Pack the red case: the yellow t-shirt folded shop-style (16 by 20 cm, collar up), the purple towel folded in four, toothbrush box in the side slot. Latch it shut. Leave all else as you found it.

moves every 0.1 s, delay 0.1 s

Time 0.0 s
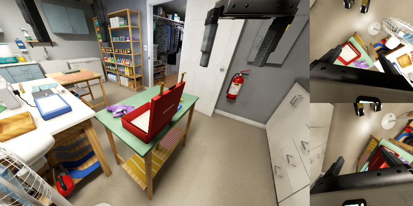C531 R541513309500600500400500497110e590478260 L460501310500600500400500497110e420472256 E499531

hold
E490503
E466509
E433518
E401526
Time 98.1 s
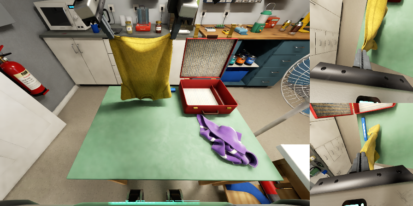C549 R517535367486592536509537408002e569484290 L457535367520591537501538407002e408492285 E500549

hold
hold
hold
hold
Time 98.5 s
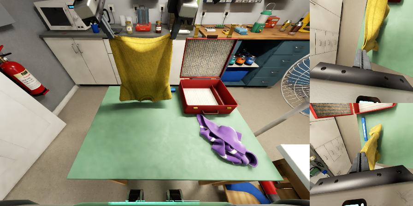C549 R517535367486592536509537408002e569484290 L457535367520591537501538407002e408492285 E500549

hold
hold
hold
hold
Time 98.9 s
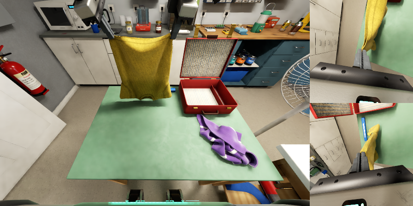C549 R517535367486592536509537408002e569484290 L457535367520591537501538407002e408492285 E500549

hold
hold
hold
hold
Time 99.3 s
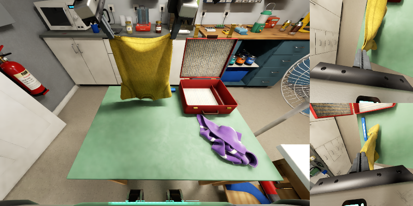C549 R517535367486592536509537408002e569484290 L457535367520591537501538407002e408492285 E500549

hold
hold
hold
hold
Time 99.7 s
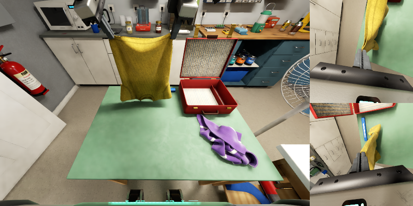C549 R517535367486592536509537408002e569484290 L457535367520591537501538407002e408492285 E500549

hold
hold
hold
hold
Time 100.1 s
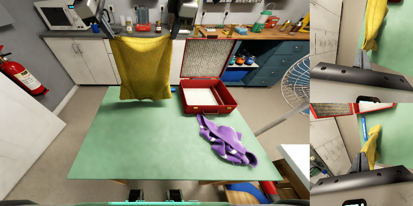C549 R517535367486592536509537408002e569484290 L457535367520591537501538407002e408492285 E500549

hold
hold
hold
hold
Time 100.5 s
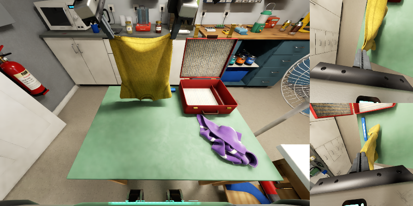C549 R517535367486592536509537408002e569484290 L457535367520591537501538407002e408492285 E500549

hold
hold
hold
hold
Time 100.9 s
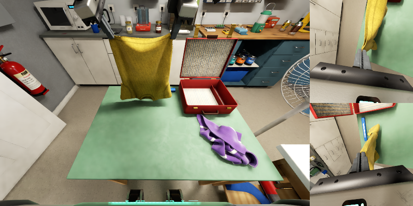C549 R517535367486592536509537408002e569484290 L457535367520591537501538407002e408492285 E500549

hold
hold
hold
hold
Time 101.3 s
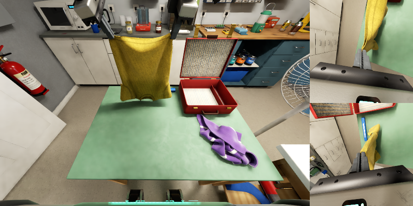C549 R517535367486592536509537408002e569484290 L457535367520591537501538407002e408492285 E500549

hold
hold
hold
hold
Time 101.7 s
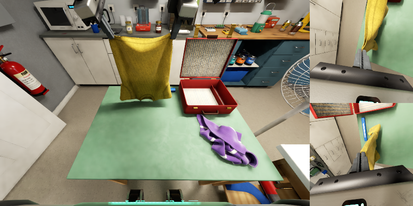C549 R517535367486592536509537408002e569484290 L457535367520591537501538407002e408492285 E500549

hold
hold
hold
hold
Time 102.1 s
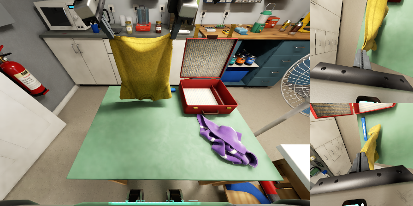C549 R517535367486592536509537408002e569484290 L457535367520591537501538407002e408492285 E500549

hold
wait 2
R501504499 L500505500e500499499
R502509498 L499510499500501500500e498500499
R502515497500499500500 L498515497
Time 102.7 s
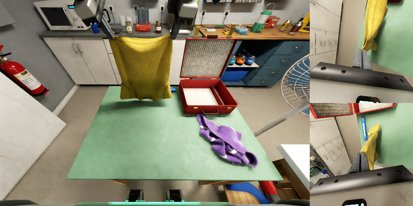C549 R518536367486592536508537408002e570484290 L457536367520591537500538407002e408492285 E500549

R502518496 L498519495499500499500
R501520492499499500500 L498520493498500499500
R501520488498498499500 L499520489498500500500
R500519484497496499500 L500519484498500500500
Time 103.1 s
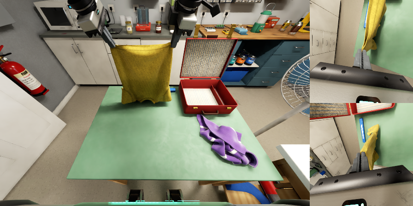C549 R518544364486593535510536407002e573486290 L457544364521591535500536407002e404495284 E500549

R500518481497496499500 L500518481498500500500
R500518479497497499500 L500518479497500500500
R500517478497497499500e512505499 L500517478497500500500
R500517477498497499500e513506500 L500517477497500500500
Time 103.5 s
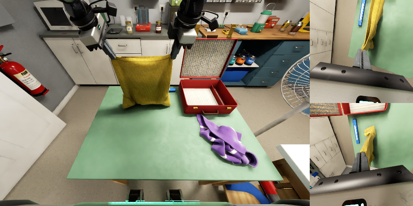C549 R518552355486594530516532407002e577486289 L457553355521592532500533406002e399496281 E500549

R500518477498496499500 L500517476
R500517478497496498500 L500517478498500500500
R500518479497496498500 L500518479497500500500
R500518480497496499500 L500518479497500500500e491510497
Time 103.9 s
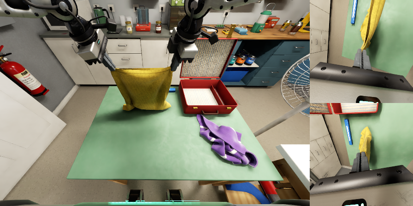C549 R518559346486596526521529406002e580487288 L457559347521593530500530405002e396497279 E500549

R501518479497496500500 L500518479497500500500
R500517479497496499500 L500518480497500500500
R500517480497496499500 L500518480497500500500
R500518480497496499500 L500517480497500500500e492510497
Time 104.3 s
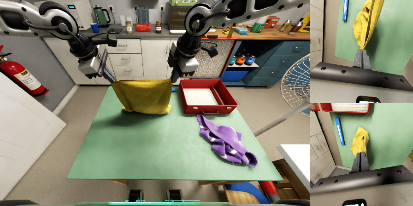C549 R518568336486597521528524407002e582488288 L457568336521595525500525403002e391501276 E500549

R500518479497496499500 L500517479497500500500e491514497
R500517479497496499500 L500517479497500500500
R500517480497496499500 L500518480497500500500
R500518480497496499500 L500518480497501500500
